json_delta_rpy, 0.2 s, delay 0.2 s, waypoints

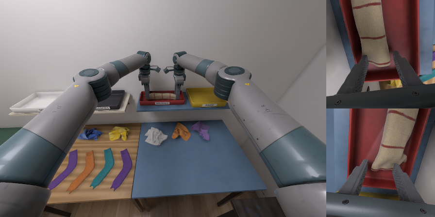R 828 -101 391, 6 -1 -100, 100 5 6, 56. L 832 112 392, 7 0 -100, -100 -4 -7, 56. Base. Head 0 39. Camera 145 0 824, 77 0 -63, 0 -100 0

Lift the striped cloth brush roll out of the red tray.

{"right": {"position": {"x": 0.6, "y": 0.2, "z": -13.6}, "rotation": {"roll": 0.0, "pitch": 0.6, "yaw": 0.0}}, "left": {"position": {"x": 0.3, "y": -0.5, "z": -13.7}, "rotation": {"roll": 0.0, "pitch": 0.1, "yaw": 0.0}}, "base": {"forward": -0.5, "left": -0.6, "turn_left": 0.0}, "head": {"pan": -0.1, "tilt": 0.0}}
